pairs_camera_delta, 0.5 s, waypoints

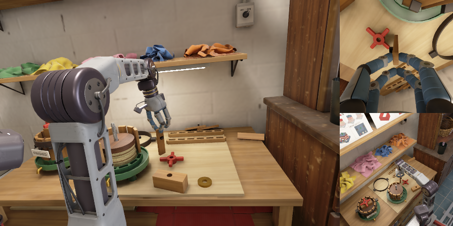R -34 60 838, 26 87 42, -66 -16 73, 6, tips 19 -12 146, 18 10 146, -18 6 145, -18 -5 146. Base. Camera 458, -11 -95 -31

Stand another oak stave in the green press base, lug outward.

position x=-54 y=-18 z=-80 rotation rx=-4.9 ry=+7.7 rz=-2.1 grip=-6 thumb thumb_x=+0 thumb_y=+15 thumb_z=-7 index index_x=+0 index_y=-21 index_z=-11 middle middle_x=+0 middle_y=-20 middle_z=-11 ring ring_x=+0 ring_y=+20 ring_z=-11
